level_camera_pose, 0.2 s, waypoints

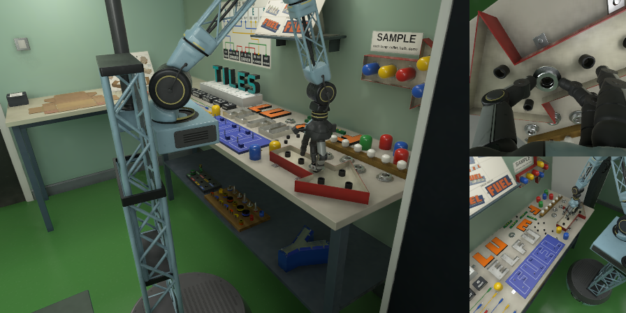R 297 564 1156, 0 100 0, -6 0 100, 42, tips 0 -34 176, 30 98 176, 0 31 178, -30 98 176. Camera 630, -2 42 91, 100 4 0
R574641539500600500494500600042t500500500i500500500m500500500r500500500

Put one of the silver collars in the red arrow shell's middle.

R574643539500600500495500600027t500507498m500487496
